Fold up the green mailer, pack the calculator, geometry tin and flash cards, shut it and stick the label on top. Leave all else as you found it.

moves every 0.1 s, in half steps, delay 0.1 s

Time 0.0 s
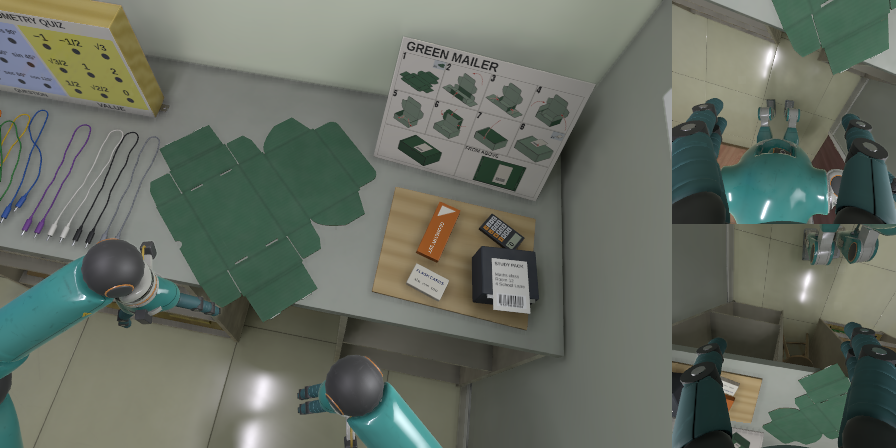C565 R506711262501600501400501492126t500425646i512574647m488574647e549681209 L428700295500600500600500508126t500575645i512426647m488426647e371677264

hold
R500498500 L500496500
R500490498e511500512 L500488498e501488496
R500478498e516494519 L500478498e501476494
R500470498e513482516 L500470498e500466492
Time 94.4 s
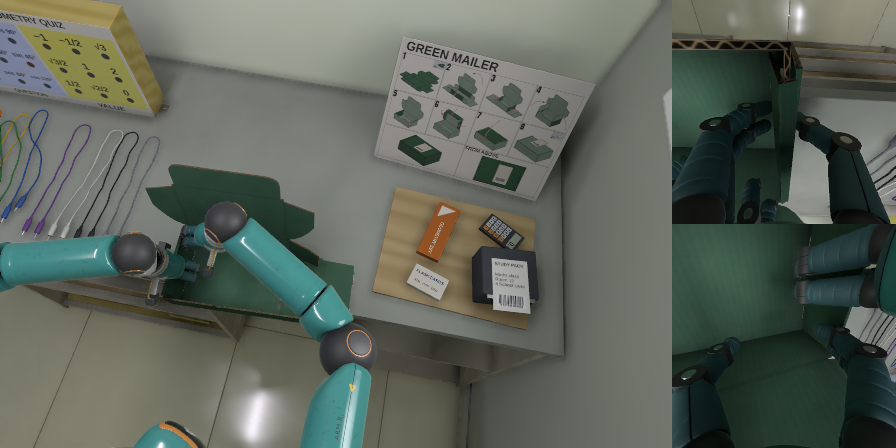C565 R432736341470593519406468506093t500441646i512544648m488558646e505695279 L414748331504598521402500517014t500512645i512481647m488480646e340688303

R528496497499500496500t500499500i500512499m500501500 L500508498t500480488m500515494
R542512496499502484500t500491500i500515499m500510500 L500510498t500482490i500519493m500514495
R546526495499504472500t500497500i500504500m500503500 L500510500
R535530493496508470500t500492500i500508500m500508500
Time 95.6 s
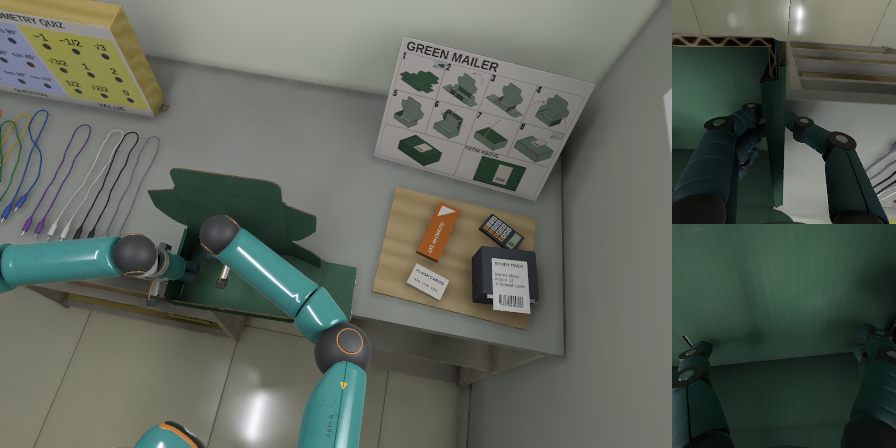C565 R447751339502598517402499518126t500409636i512588638m488589638e503696279 L414749331504598520402500517003t500506643i512486645m488486644e340689302

Rt500495496
hold
Ri500501499 Lt500481489m500515493
R500502498t500501500
hold
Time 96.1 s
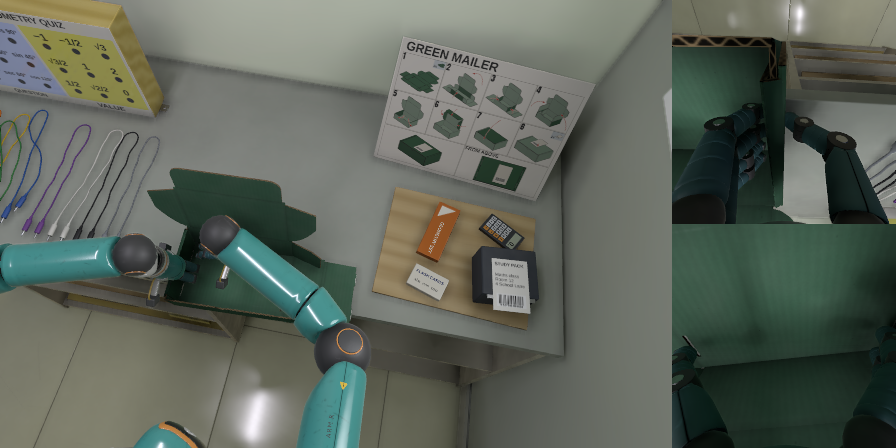C565 R446751339502598517402499518126t500401629i512597632m488597632e503696279 L414749331504598520402500517003t500507643i512486645m488486644e340689302

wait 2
R498502500
R486504503500502500500
R474508505500504500500
R478510504 Lt500481490i500518493m500516493
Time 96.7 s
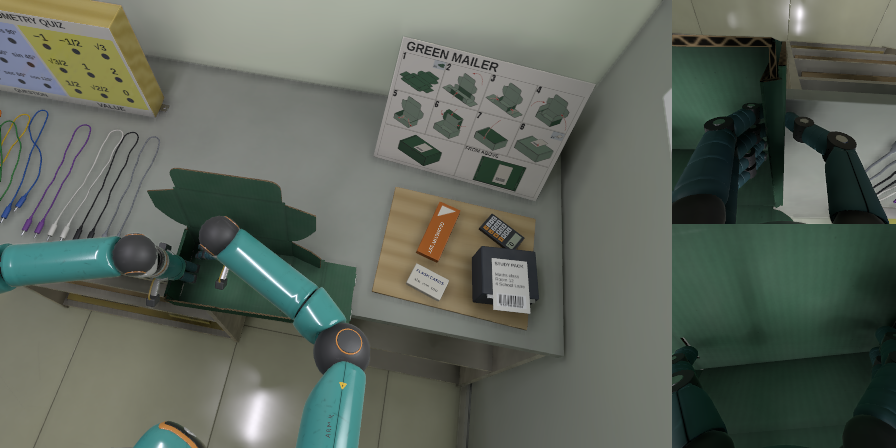C565 R445751339502598517402499519126t500402629i512597632m488597632e502696280 L414749331504598520402500517003t500507643i512486645m488486644e340689302

R492512502
R498516500
R500520500
R500516498
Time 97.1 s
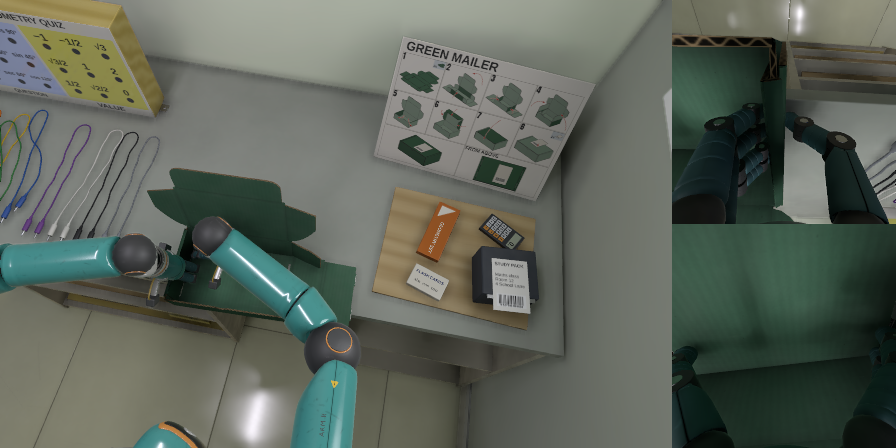C565 R443754340502598517402499520126t500402629i512597632m488597632e499697280 L414749331504598520402500517003t500507643i512486646m488487644e340689302

Ri500501499
Ri500502499
Rt500502502 Lm500517492
R500512498
R500504498t500502503
R498496500t500502503
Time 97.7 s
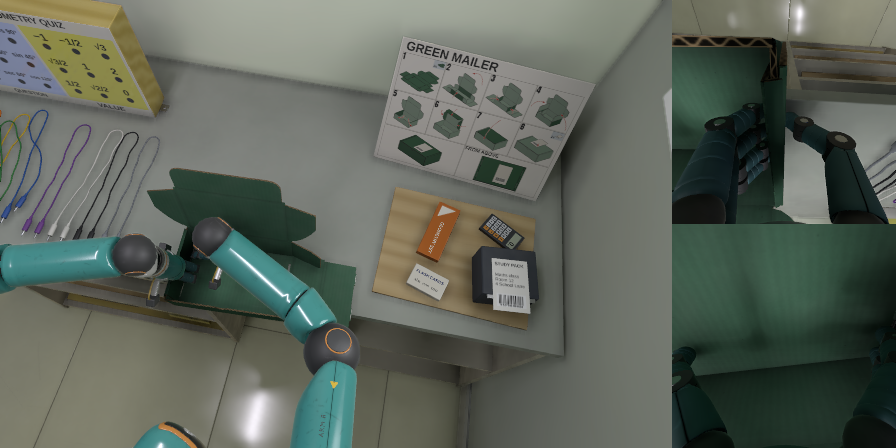C565 R443754340503598517402499520126t500401628i512597632m488597632e499697280 L414749331504598520401500517003t500507643i512486646m488487644e340689302

R496496501t500502502i500503498e501490504
R492500502t500502501
R494510501
R494518499i500504497 Lt500486492i500513495m500513494
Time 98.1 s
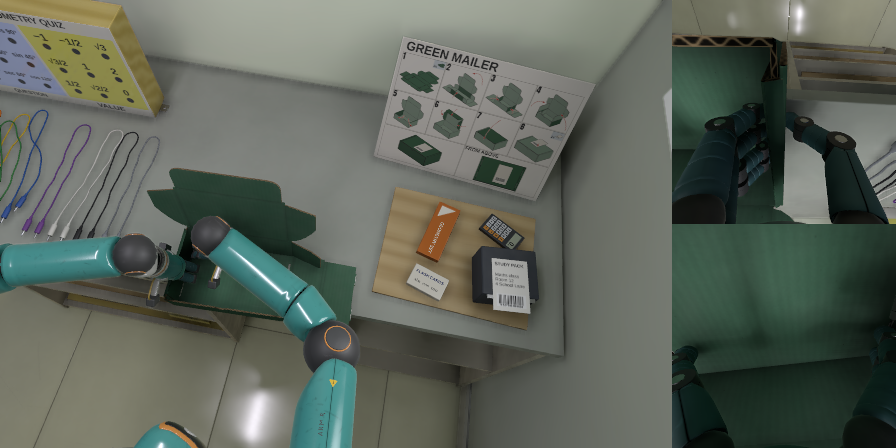C565 R442753340503598517402499520126t500402630i512596633m488597632e499696280 L414749331503598520401500517003t500507643i512486646m488487644e340689303

R494520499i500505496 L500498500500496500500t500495498i500505499m500505498
L500492498500494500500t500501500i500499500m500499500
Rt500503502 L500484500500494500500t500502500i500498500m500498500
Ri500506495 L498474500t500499499i500500499m500500499
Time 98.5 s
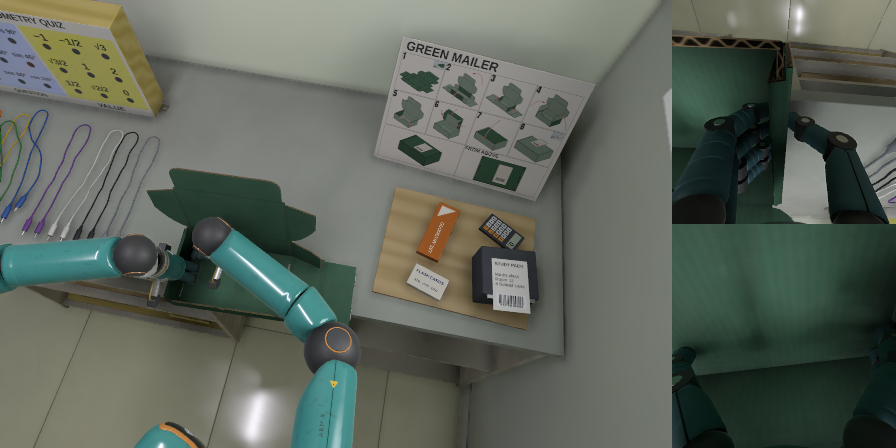C565 R442754340502598517402499520126t500401628i512596633m488597632e499696280 L414749331503598520401500514007t500509644i512485646m488485645e340689303

L493456504498500500500t500500499i500499500m500499500
Rt500504503 L487438507496500501500t500503500i500496500m500497500
Ri500507495 L480424512492500502500t500518501i500486500m500485501e490452502
Rt500504504m500501499 L474426513488500500500t500526501i500476499m500474500e490452500
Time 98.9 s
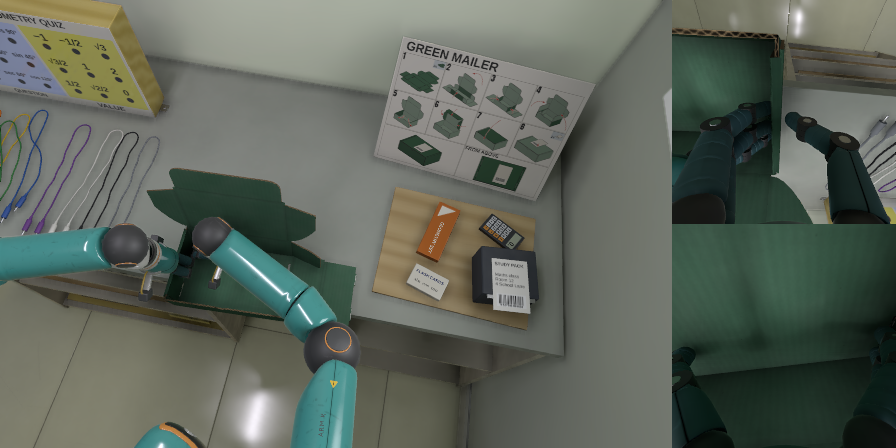C565 R442754340502598517402499520126t500401628i512596633m488597632e499696280 L413738331502598518401500514015t500511644i512479647m488480645e339684303

Rt500505504 L465454519484500501500t500529501i500469498m500466499
Ri500507494 L461492518482500503500i500480499m500481500
Rt500505504i500508494 L474512513488500502500i500496500m500497500
L491520506i500505501m500507501
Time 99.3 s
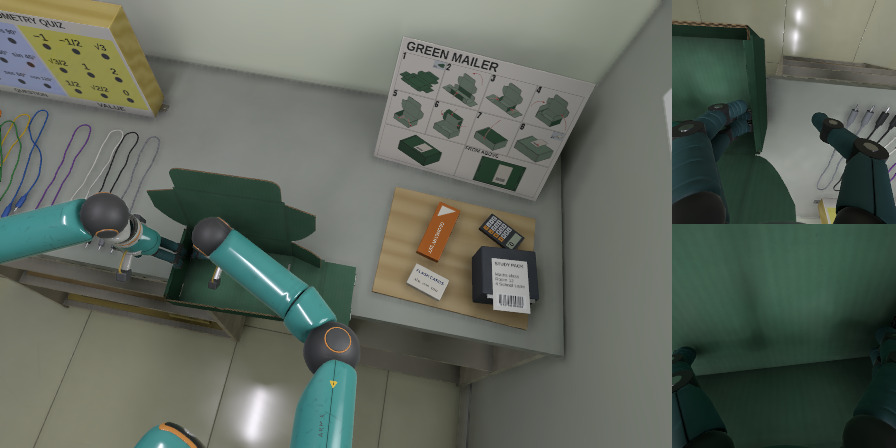C565 R442754340502598517402499520126t500401628i512596632m488598632e499696280 L406731334501600507401500514074t500542645i512451646m488450646e336678302

L498522502
L498522502
Rt500505504i500508493 L496528503i500504500
L494532501
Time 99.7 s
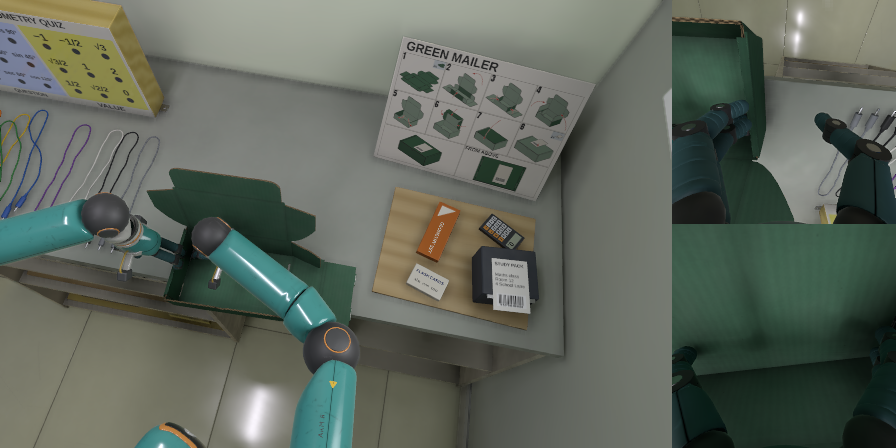C565 R442754340503598517402499520126t500402629i512597632m488598632e498696280 L406733334502600507401501514072t500543645i512454646m488455646e336679302

Ri500509493 L492528502i500505501m500503500
Li500507501m500506500
Rt500505505 Li500508501m500507500
Li500509501m500508501
Rt500505504 L494504503i500510501m500509501
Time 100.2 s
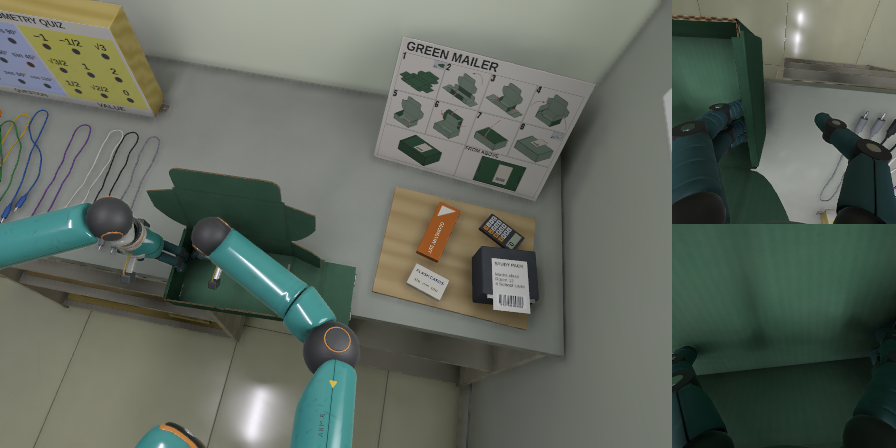C565 R442754340503598517402499520126t500402629i512597632m488598632e498696280 L406737334502600507401501514074t500543645i512453646m488453646e336681302

Ri500509492 L506494501i500511500m500510500
L514482499
L508468500500498502500i500508500m500507500
L494462501
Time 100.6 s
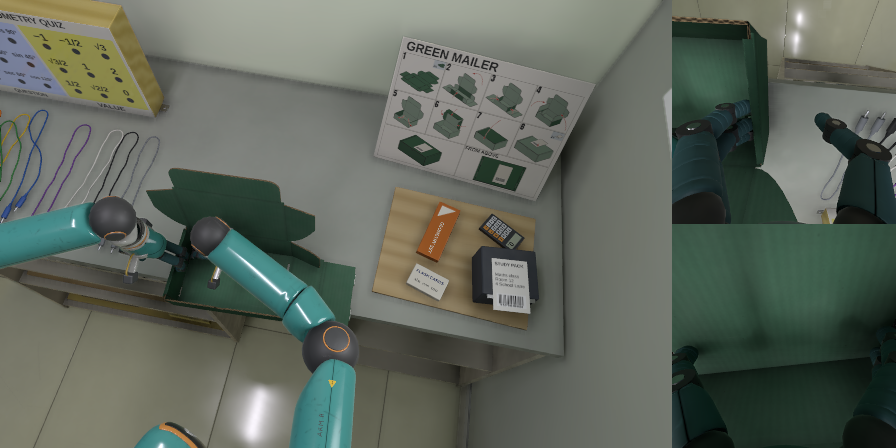C565 R442754340503598517402500520126t500402630i512597632m488598632e498696280 L408735334501600507401500514067t500543645i512459647m488459647e338680303

Rt500505503 L480478504i500501500m500498500
Ri500510492 L474498505i500495500m500495500
L485514505i500494500
L494524503
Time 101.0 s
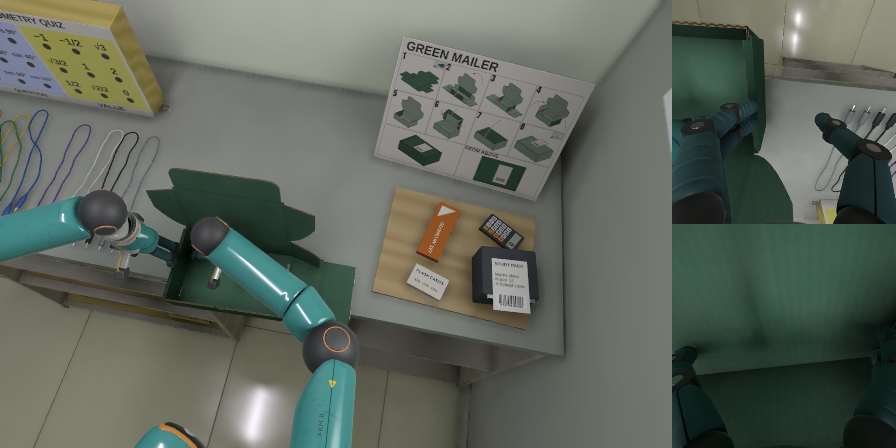C565 R442754340503598517402500520126t500402629i512597632m488598632e498696280 L405730334501600507401500513065t500544645i512462647m488460647e336678302

L498526502
L496524503m500499500
Rt500504504 L496532503i500497501
L496536503i500496501m500498500
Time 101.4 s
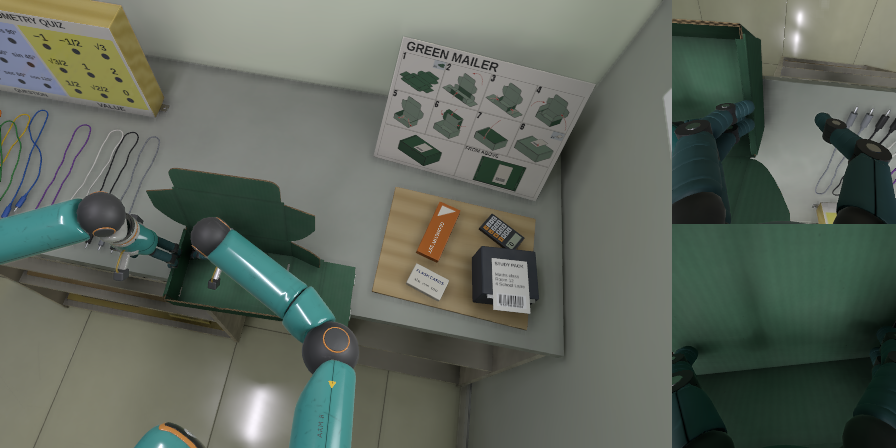C565 R442754340504598517402500520126t500403629i512598632m488598632e498696280 L405732334503600507401502514067t500544645i512460645m488459646e335679301

L494536501i500495502
Li500494502m500497501
Rt500504503 Li500494503m500497502
Li500493503m500497502
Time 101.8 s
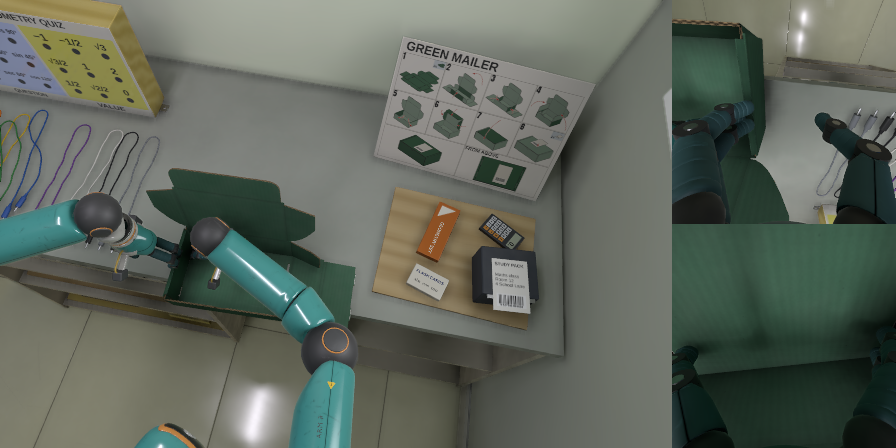C565 R442754340504598517402500520126t500402630i512598632m488598632e498696280 L405732334505600507401504514067t500544645i512460645m488458645e334680301

R494514501
R497502505501492504500 L496526503i500492503m500497502
R499488504501486504500t500503503 L496520503i500492504m500497502
R494484479502486510500i500509492
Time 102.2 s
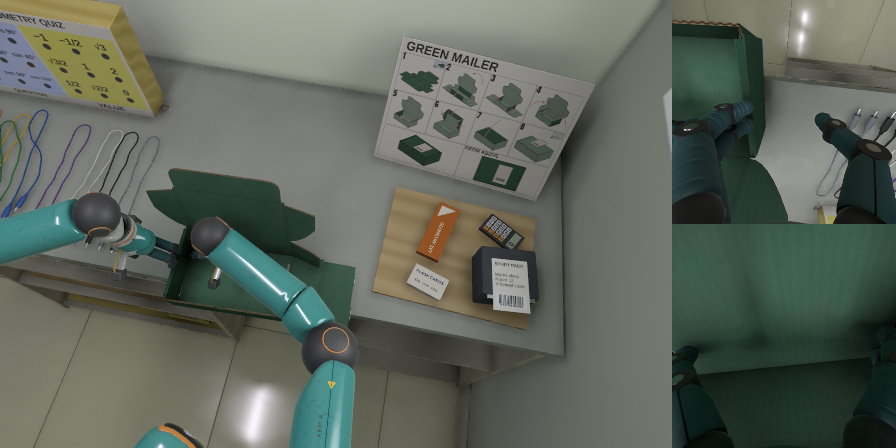C565 R443754340503598517402500519126t500403630i512598632m488598632e498696280 L404732334505600507401504514068t500544645i512459645m488457646e333680301

R488484451503492516500t500502501 L500520500i500493503m500498501
R490498459501494518500t500498498 L500522500i500493502
R493508483501494518500t500497497 L500520500i500492502
R495510497501496514500t500497498i500507493 L500504500
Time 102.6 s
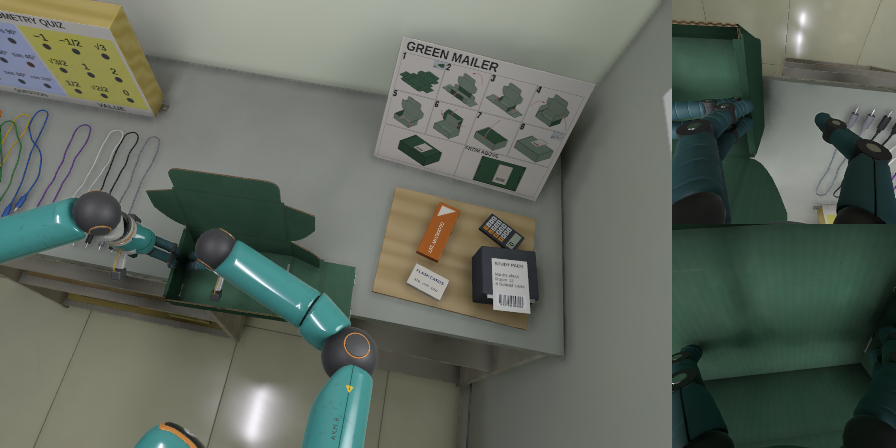C565 R442751333494598519401492512126t500404631i512599631m488598632e507698278 L404732334504600507401503514069t500544645i512458647m488457647e334679301

R498512498t500499499i500508493 L498486502501500504500t500496500i500500501m500502499
R500512498499500506500 L491474514499500494500t500488500i500509499m500510499
L479472527497500482500t500488500i500506498m500511499
Rt500501501 L474488534494502471500t500488500i500510499m500512500e456496474
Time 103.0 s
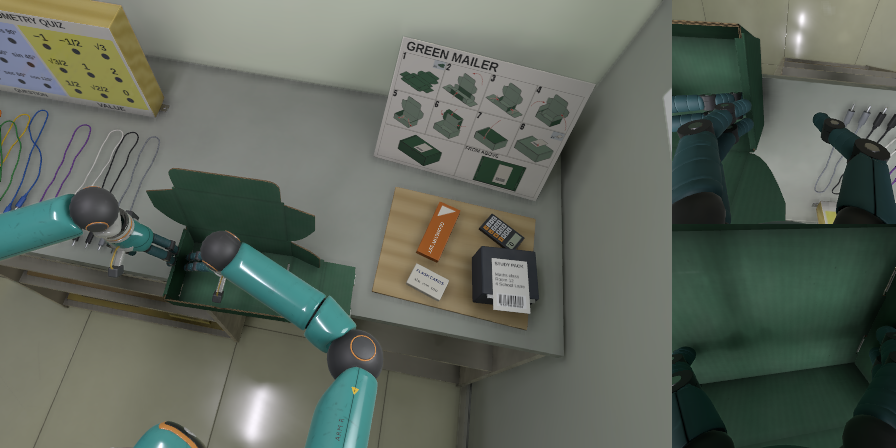C565 R441751333491598519401488511126t500401628i512598632m488597632e508699277 L403729335505600506401504514063t500539645i512458648m488459647e333678301

L477502537493502465500t500490500i500512499m500512500
L479508541493500463500t500495500i500512500m500511500
Rt500501502 L481510540493500463500t500496500i500506500m500505500
Rt500502502 L481510540493502463500i500505500m500504500
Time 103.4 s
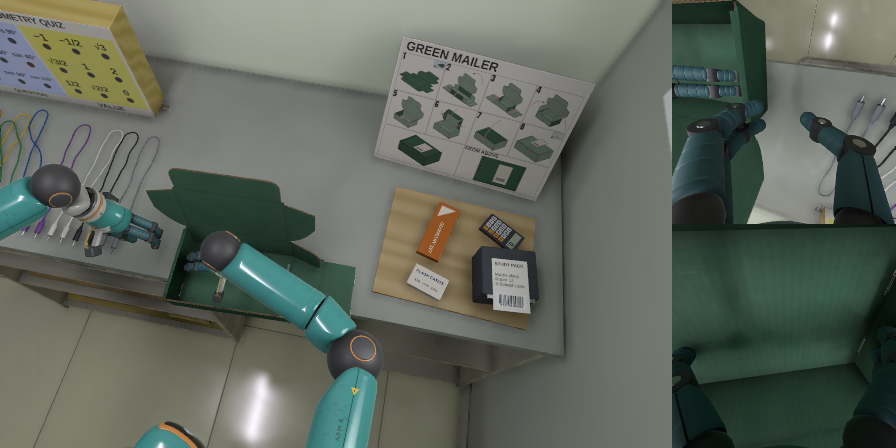C565 R441751333491598519401488511126t500401628i512598631m488597632e509699277 L399727343529596501405529514037t500526645i512471647m488473647e324679295

L483512538495502462500t500497499i500502499m500502499
L485512538494502460500t500491497i500507498m500507498
Rt500502502 L488510543493502465500t500498500i500502500m500502500
L497508568495500476500t500495499i500505499m500504499
